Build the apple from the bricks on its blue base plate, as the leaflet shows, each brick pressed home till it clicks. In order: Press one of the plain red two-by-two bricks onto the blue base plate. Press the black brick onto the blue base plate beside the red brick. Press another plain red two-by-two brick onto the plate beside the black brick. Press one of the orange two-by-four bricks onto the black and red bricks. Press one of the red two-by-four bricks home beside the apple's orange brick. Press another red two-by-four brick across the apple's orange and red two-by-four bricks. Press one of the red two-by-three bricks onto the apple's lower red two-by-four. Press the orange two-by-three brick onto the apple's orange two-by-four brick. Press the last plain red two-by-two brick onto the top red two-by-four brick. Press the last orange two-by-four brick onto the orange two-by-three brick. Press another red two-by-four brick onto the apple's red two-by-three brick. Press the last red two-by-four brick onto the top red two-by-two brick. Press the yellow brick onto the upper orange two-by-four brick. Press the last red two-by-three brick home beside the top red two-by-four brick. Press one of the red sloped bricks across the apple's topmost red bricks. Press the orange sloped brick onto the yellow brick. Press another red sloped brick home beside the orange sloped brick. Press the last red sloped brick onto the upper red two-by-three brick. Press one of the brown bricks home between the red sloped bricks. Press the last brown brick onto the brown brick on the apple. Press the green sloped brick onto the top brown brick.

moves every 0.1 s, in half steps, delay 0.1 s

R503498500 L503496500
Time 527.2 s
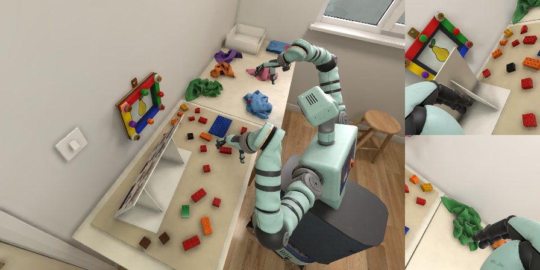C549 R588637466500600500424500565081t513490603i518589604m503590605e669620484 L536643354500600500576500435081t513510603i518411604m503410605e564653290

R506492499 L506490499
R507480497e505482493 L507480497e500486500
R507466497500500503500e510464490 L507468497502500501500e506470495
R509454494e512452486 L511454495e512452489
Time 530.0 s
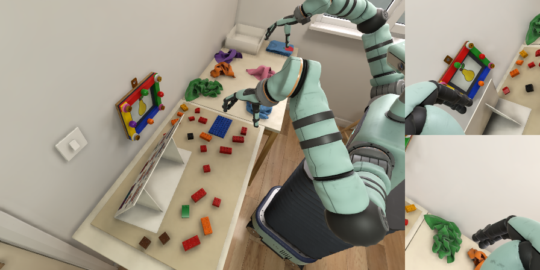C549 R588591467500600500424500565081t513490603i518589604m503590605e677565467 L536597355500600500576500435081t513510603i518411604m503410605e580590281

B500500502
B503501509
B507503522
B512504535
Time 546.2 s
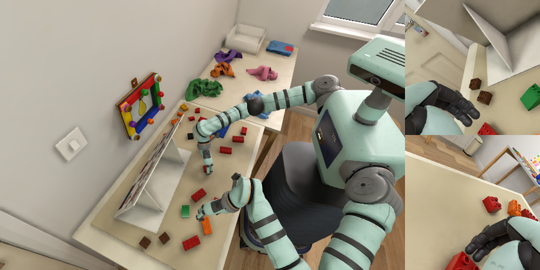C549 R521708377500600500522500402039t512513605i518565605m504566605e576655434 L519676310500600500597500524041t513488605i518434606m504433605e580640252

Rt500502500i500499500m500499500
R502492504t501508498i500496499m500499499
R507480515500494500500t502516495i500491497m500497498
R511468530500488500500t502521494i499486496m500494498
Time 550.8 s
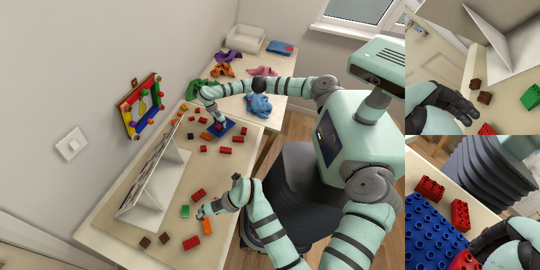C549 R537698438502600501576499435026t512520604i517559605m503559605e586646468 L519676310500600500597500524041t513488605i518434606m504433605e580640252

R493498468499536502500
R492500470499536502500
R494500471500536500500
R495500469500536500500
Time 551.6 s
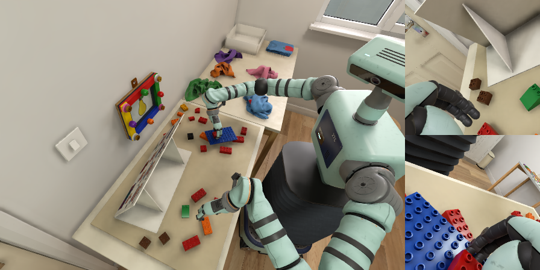C549 R533699423502600500527499404026t512520604i517559605m503559605e590652470 L519676311500600500597500524041t513488605i518434606m504433605e580640252

R495496469498536499500
R495496469500536500500t504521494
R494498471499536502500
R494498471499536502500
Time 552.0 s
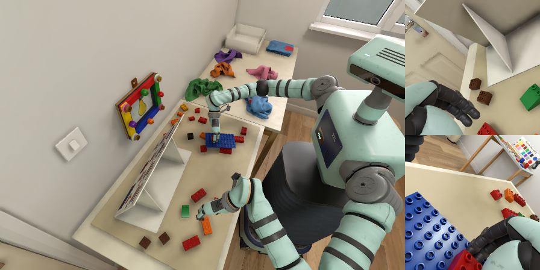C549 R531698416502600499499499400026t513520604i517559605m503559605e593654471 L519676310500600500597500524041t513488605i518434606m504433605e580640252

R492496470500536500500
R493496468500536500500
R495496469499536502500e503516495
R494496471499536502500
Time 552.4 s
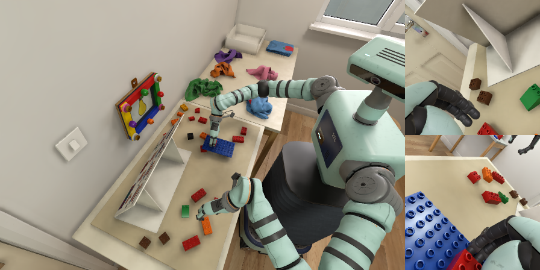C549 R529699409502600499471500404026t514520604i517559605m503559605e594656471 L519676311500600500597500524041t513488605i518434606m504433605e580640252

R494498471500536500500t501521494i500486496
R495496469500536500500
R495496469500536500500
R494496471500536500500
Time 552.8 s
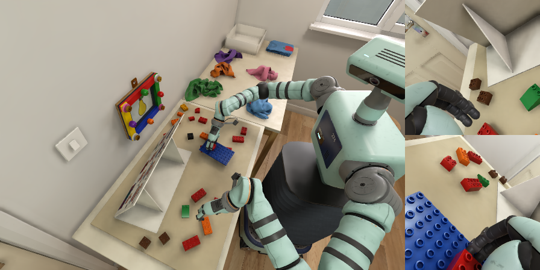C549 R527699403501600499446500416026t514520604i518559605m503559605e594658470 L519676310500600500597500524041t513488605i518434606m504433605e580641252

R492496470499536502500
R493498468499536502500
R495498469500536500500
R495500469500536500500
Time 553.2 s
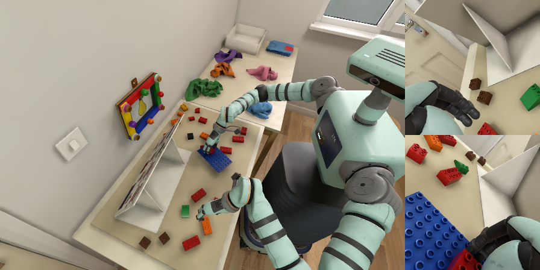C549 R525699397501600498427499432026t514520604i518559605m503559605e592660466 L519676310500600500597500524041t513488605i518434606m504433605e580641252

R494506471500536500500
R494514471500536500500
R494520471502536501500
R495522472502534501500
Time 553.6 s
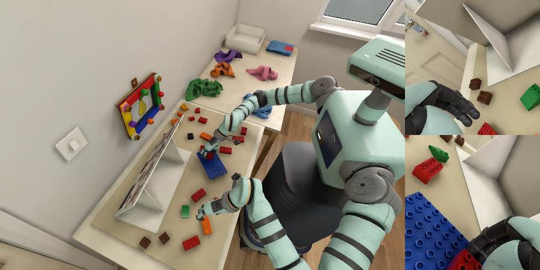C549 R522701389501600498410500457026t514520604i518559605m503559605e590663459 L519676310500600500597500524041t513488605i518434606m504433605e580641252

R496518478499528502500
R499514484499520502500
R500512493500510500500t500521493
R501510498
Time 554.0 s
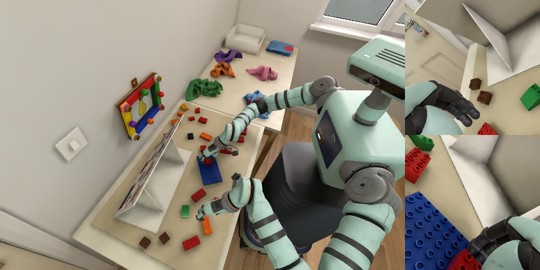C549 R521706384500600498403499475026t514520604i518559605m503559605e589668451 L519676310500600500597500524041t513488605i518434606m504433605e580641252

R502508501
R503506502
hold
hold
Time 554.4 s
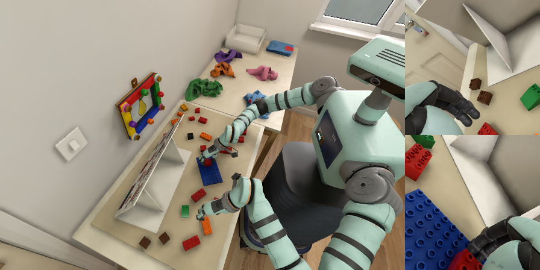C549 R521708384500600498403499476026t512521604i518559605m503559605e590669450 L519676310500600500597500524041t513488605i518434606m504433605e580641252

Rt501515496i499489497m500495498 L500518503
R502500501t500505499i500496499m500498499 L500538503500498500500
Rt500499500i500501500m500501500 L500544503500496500500
R503498502t500499500 L500538503
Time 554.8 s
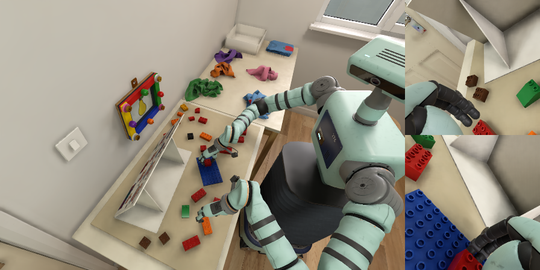C549 R521708384500600498403499476027t512519604i518559605m503560605e590669450 L519682310500600500597500525041t513488605i518434606m504433605e581643252

R503496502t500499500i500502500m500502500 L500520503
R503490502t500498500i500502500m500503500 L503502502500500500500
R500470503t500494500i500506500m500506500 L503496502
R497450508
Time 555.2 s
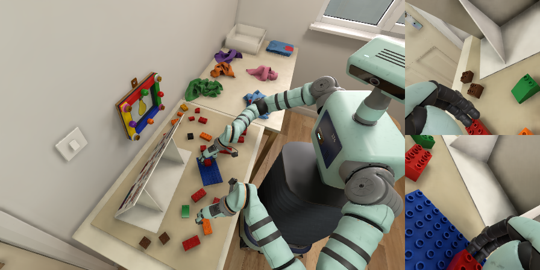C549 R521706384500600498403500476032t512517604i518562605m503562605e590669450 L519686311500600500597500526041t513488605i518434606m504433605e581646253

R488444531500502500500m500503500
R474448558i500501500
R461452576501502498500
R455458588503504500500
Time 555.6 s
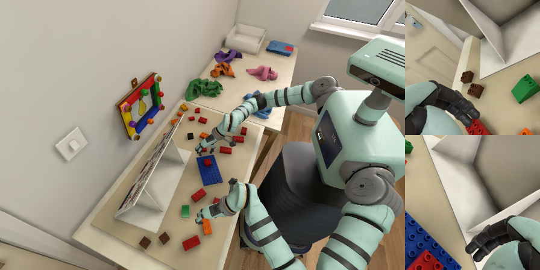C549 R517695393500600498403500477041t512513604i518566605m503567605e588664454 L519686311500600500597500526041t513488605i518434606m504433605e581646253

R454464593502504501500
R454468593500504500500
R454476593
R455480588502504501500
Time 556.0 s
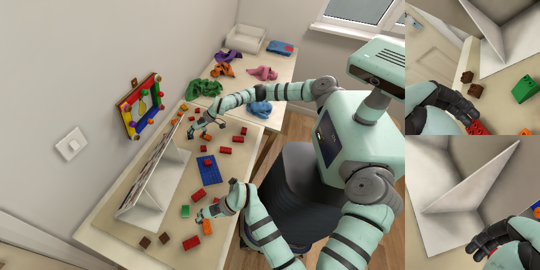C549 R507689411501600499402500479041t512512604i518566605m503567605e587656463 L519686311500600500597500526041t513488605i518434606m504433605e581646253

R464486572
R475492553
R488494528
hold
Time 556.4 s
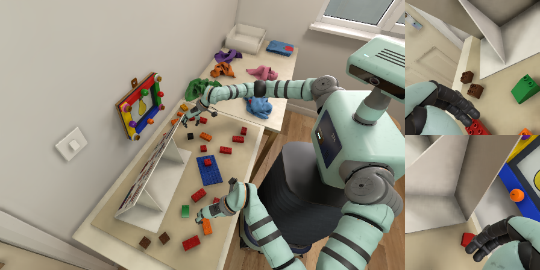C549 R499686427500600500402500481041t512512604i518566605m503567605e587652466 L519686311500600500597500526041t513488605i518434606m504433605e581646253

hold
hold
hold
hold
L499496502
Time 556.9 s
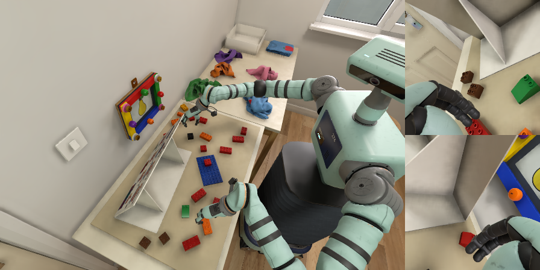C549 R498686428500600500402500481041t512512604i518566605m503567605e587652466 L519686311500600500597500526041t513488605i518434606m504433605e581646253

R501498498
hold
hold
hold
R503504500 L503504500
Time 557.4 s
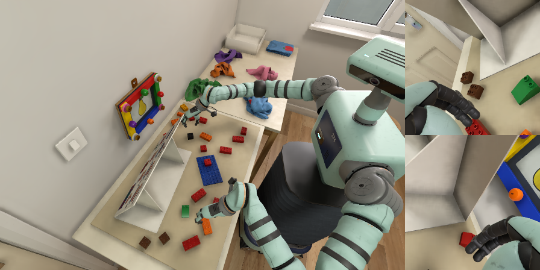C549 R498686428500600500402500481041t512512604i518566605m503567605e587652466 L518686311500600500597500526041t513488605i518434606m504433605e581646253

R502520501e495526497 L502520501e495528504
R502538501500500497500e492548501 L502538501500500497500e490548503
R502550501e489560505 L500548500e488554499
R499544502e491556509 L498544499e490550498
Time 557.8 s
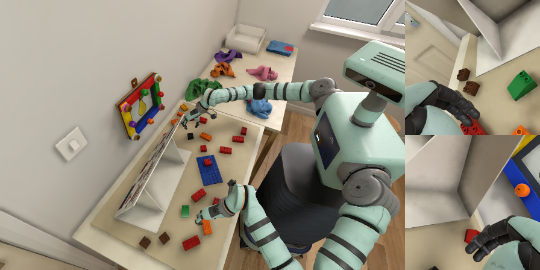C549 R498692428501600500402501481041t512512604i518566605m503567605e586657466 L519692311501600500597499526041t513488605i518434606m504433605e581652253

R502534501e490550510 L503534500e489544495
R504516501500500503500e488542514 L504518501500500503500e486532495
R506496499 L504500501
hold
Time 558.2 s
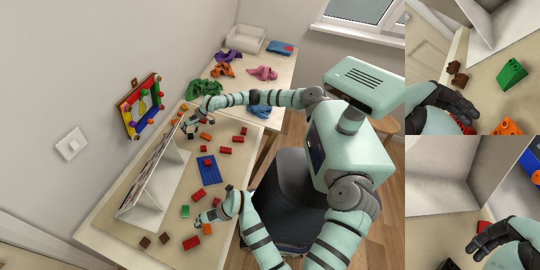C549 R498701428501600500402501481041t512512604i518566605m503567605e584669469 L518700311501600500597499526041t513488605i518434606m504433605e578661252

hold
hold
R502500501
R499502502 L500498503
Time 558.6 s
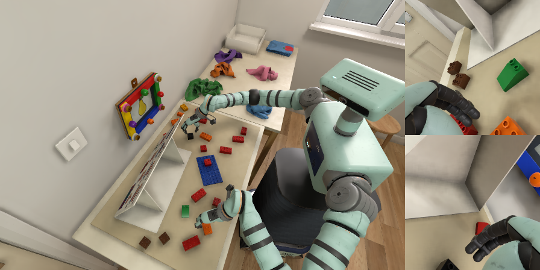C549 R498699428500600500402500481041t512512604i518566605m503567605e584669469 L519699311500600500597500526041t513488605i518434606m504433605e578661251

R500512500 L506496512500506500500
R502522501502502501500 L512494521500516500500
R503530502 L519492533499524502500
R502532501 L523492541499528502500
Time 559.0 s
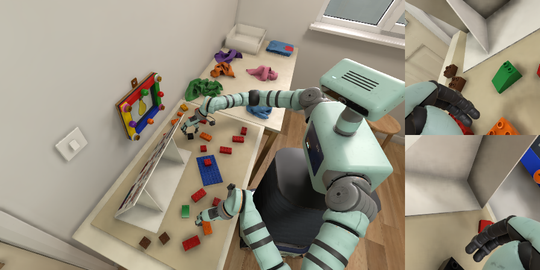C549 R498703428500600500402500481041t512512604i518566605m503567605e584670468 L519699313500600500598500520041t513488605i518434606m504433605e578661252

R502526501 L525496544500532500500
R503516500t501503500i500497500m500498500 L524498546501532498500
R503508500t501509500i500492500m500492500 L524500546501532498500
Rt500512500i500488500m500488500 L523502543500532500500
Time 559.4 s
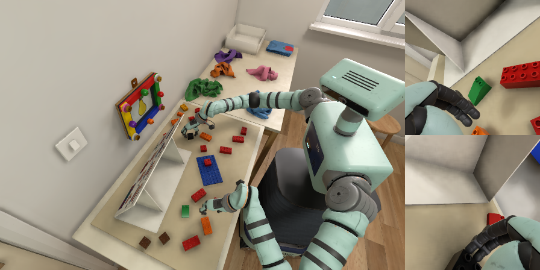C549 R498708428500600500402500482041t512512604i518566605m503567605e585673467 L524699321500600499600500500041t513488605i518434606m504433605e577663253

Rt500505500i500494500m500494500 L523504543502532501500
R503492500t500505499m500500499 L522504542502530501500
R507480490t501514497i500494498m501499499 L519504533500524500500
R513466478t502522493i499489496m501496498 L514502522500516500500
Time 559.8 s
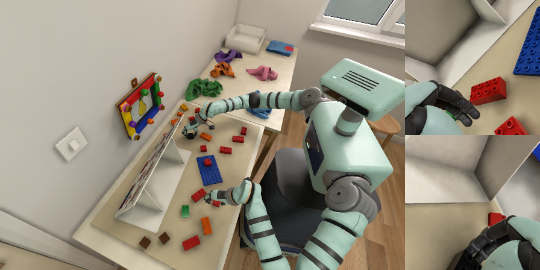C549 R498709428500600500402500482029t513518605i518559606m503560605e586673467 L529700332500600500596500473041t513488605i518434606m504433605e576666256

R525462454500498500500t502520494i499488496 L508500513500508500500
R537466431t502520494i499485496m500492498
R540472418500498500500
R542476417498496499500m500491498
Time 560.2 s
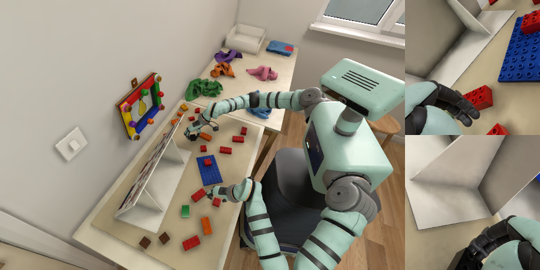C549 R502703420500600500402500481026t513521604i517560605m504561605e584672466 L530701336500600499594500466041t513488605i518434606m504433605e575667257

R543480415m500492498
R543484415500498500500
R544490416500496500500
R544492416
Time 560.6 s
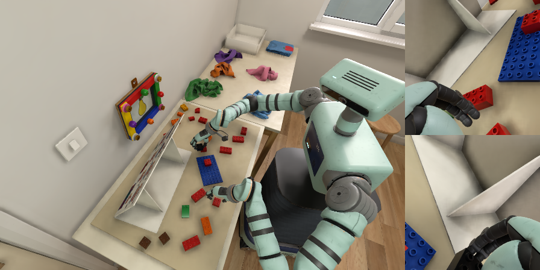C549 R512698399500600500402500479026t513521604i517559605m503560605e581674460 L530701336500600499594500466041t513488605i518434606m504433605e575667257

R542496417
R540502423500498500500
R529510445500496500500
R517516468
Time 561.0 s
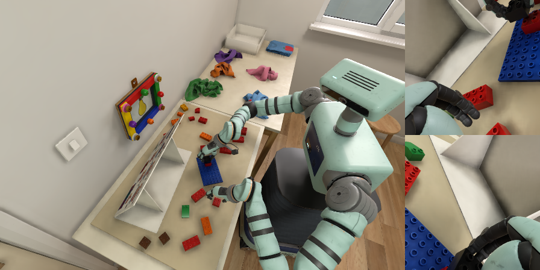C549 R520698383500600500403500478026t513521604i517559605m503560605e577676449 L530701335500600499594500466041t513488605i518434606m504433605e575667257

R511512488
R506502499
hold
hold
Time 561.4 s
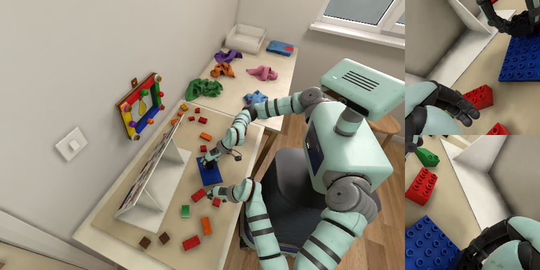C549 R523701376500600500403500476026t513521604i517559605m503560605e577678446 L530701335500600500594500466041t513488605i518434606m504433605e575667257

hold
hold
R500496503
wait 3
R505500503
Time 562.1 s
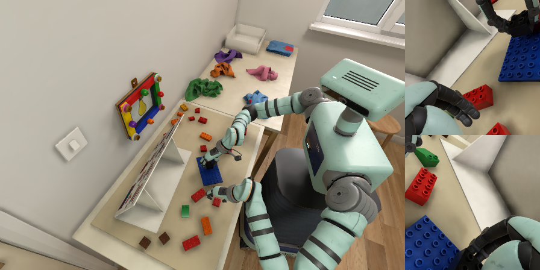C549 R523701376500600500403500476026t513521604i517559605m503560605e577678446 L530701335500600500594500466041t513488605i518434606m504433605e575667257

R506504502
R506506502499498502500
R503508502
R502514501
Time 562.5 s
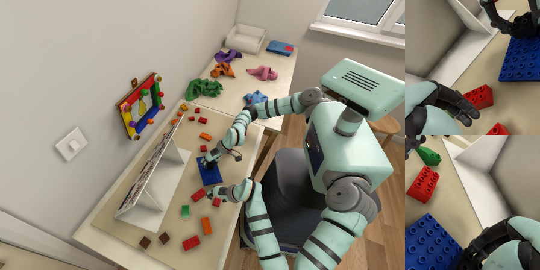C549 R523702377500600500403500475026t513521604i517559605m503560605e578679447 L530701335500600500594500466041t513488605i518434606m504433605e575667257

R502518501
R503516502
R502512504
R500510503
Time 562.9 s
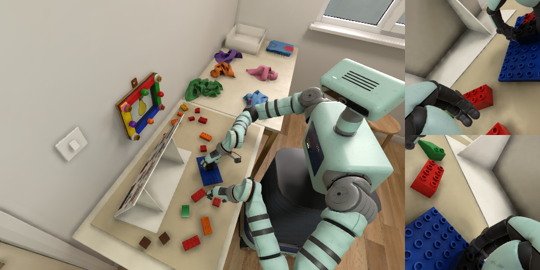C549 R523706377499600500403499475026t513521604i517559605m503560605e579680447 L530701335500600500594500466041t513488605i518434606m504433605e575667257

R502508501
R502512501
R502516501
hold
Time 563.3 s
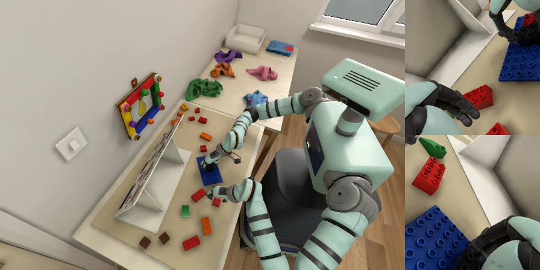C549 R523708377499600500403499475026t513520604i517559605m503559605e580681447 L531701335500600500594500466041t513488605i518434606m504433605e575667257

hold
R502516501t502524492i500484495m500492498
R502518501t503528490i500481494m500491497
R503520502t503529489
R502522501m501490497
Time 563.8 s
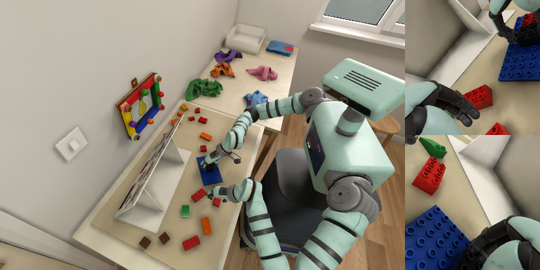C549 R523708377499600500403499475026t513521604i518559605m503559605e580681447 L531701335499600500594500466041t513488605i518434606m504433605e575667257

hold
hold
R500512503t501515496i499490498m500495499
R502504501t499500500i500499500m499500500
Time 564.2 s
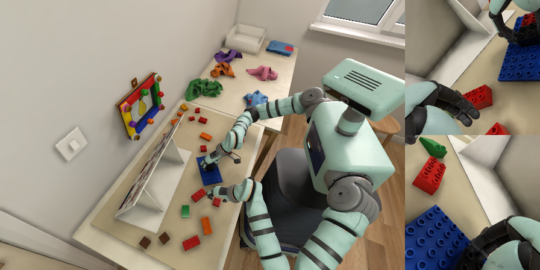C549 R523708377500600500403499475026t513521604i518559605m504559605e580681447 L531701336499600500594500466041t513488605i518434606m504433605e575667257

R502502501t500499500i500501500m499501500
R503500502t500499500i500502500m500502500
R503498502t500499500i500503500m500503500
R503494502t500498500i500504500m500503500
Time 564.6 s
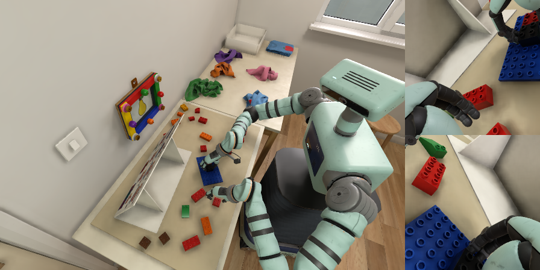C549 R523708377500600500403500475029t513518604i518560605m503561605e580681447 L530701335500600500594500466041t513488605i518434606m504433605e575667257

R503482502t500494500i500507500m500505500
R502472501t500497500i500503500m500501500
R500470500i500501500
R498474499i500498500
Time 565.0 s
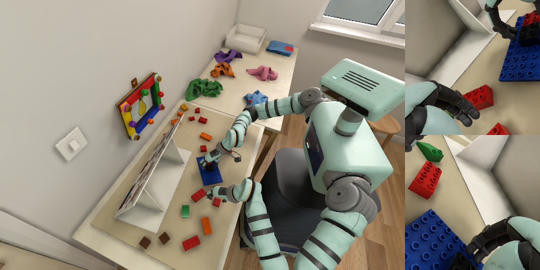C549 R523705377499600500403499475038t513514604i518565605m503565605e579680447 L530701335500600500594500466041t513488605i518434606m504433605e575667257

R500484500501500498500
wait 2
Rt500502500i500498500m500498500
Rt500504500i500496500m500496500
Ri500496500m500496500
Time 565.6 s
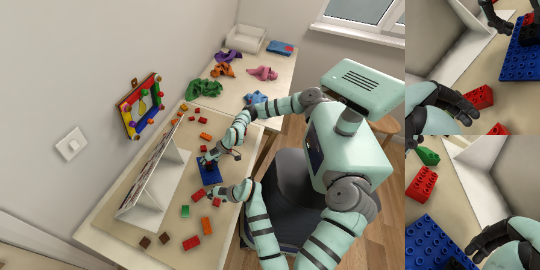C549 R523702377500600500403500475036t513515604i518563605m503563605e578678447 L530701335500600500594500466041t513488605i518434606m504433605e575667257

Rt500504500i500496500m500496500
Ri500496500m500496500
Rt500503500i500496500m500496500
Rt500503500i500496500m500496500
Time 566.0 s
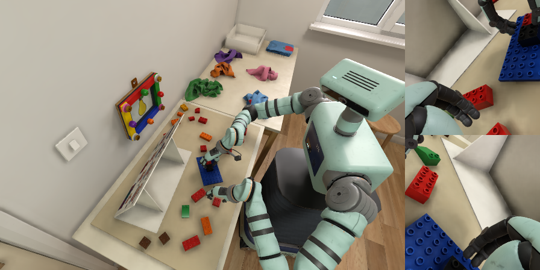C549 R523702377500600500403500475027t513519604i518558605m503558605e578678447 L530701335500600500594500466041t513488605i518434606m504433605e575667257

Ri500496500m500496500
Rt500503500i500496500m500496500
Rt500503500i500496500m500496500
Rt500503500i500496500m500496500
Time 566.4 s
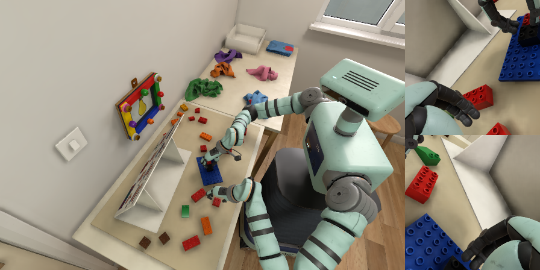C549 R523702377500600500403500475020t513521604i518554605m503554605e578678447 L530701335500600500594500466041t513488605i518434606m504433605e575667257

Rt500503500i500496500m500496500
Rt500503500i500496500m500496500
Rt499504500i500496500m500495500
Ri500495500m500495500
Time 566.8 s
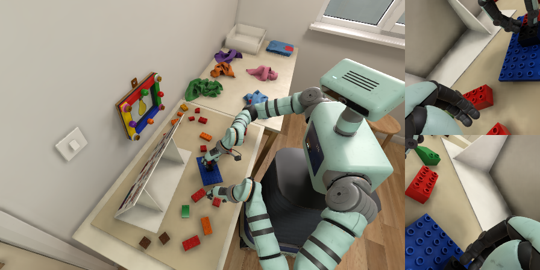C549 R523702377500600500403500475012t513525604i518549605m503549605e578678447 L530701335500600500594500466041t513488605i518434606m504433605e575667257

Rt500504500i500495500m500495500
Rt500504500i500495500m500496500
Rt500504500
Rt500504500
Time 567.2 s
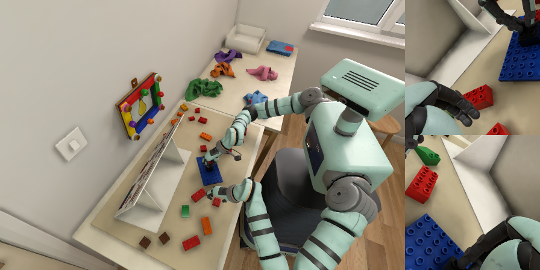C549 R523702377500600500403500475002t513529604i518544606m503543605e578678447 L530701335500600500594500466041t513488605i518434606m504433605e575667257

R502504501t500504500
R502510501t500504500
R502510501t500504500
R502514501t500502500i500499500
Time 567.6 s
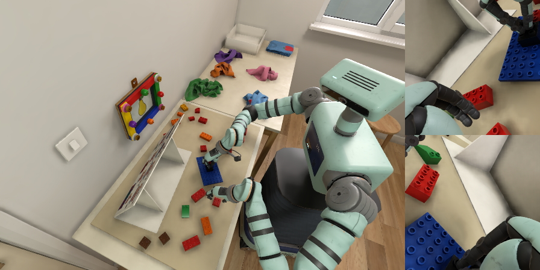C549 R523703377500600500403500475000t513532604i518542606m503542605e578679447 L530701335500600500594500466041t513488605i518434606m504433605e575667257

Rt502512495i499491496m501496498
R502512501t504523489i498485493m501492496
Rt505529484i498480489m501490494
hold
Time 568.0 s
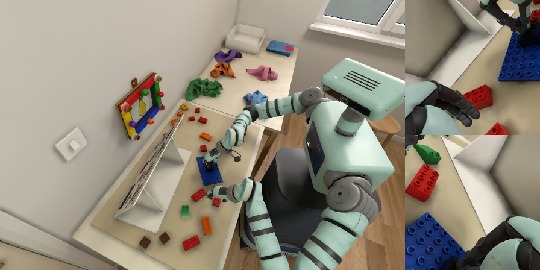C549 R522703377500600500403500476000t512536604i518541605m504540604e578679447 L531701335500600500594500466041t513488605i518434606m504433605e575667257

R506508502t505524487i497483491m501492496 L502498501
R506496502t505520489i498485492m500493496 L503508502
R505484506t505519490i498487493 L503518502
R503478520500492500500t504508495i499496497m501500498 L502524501
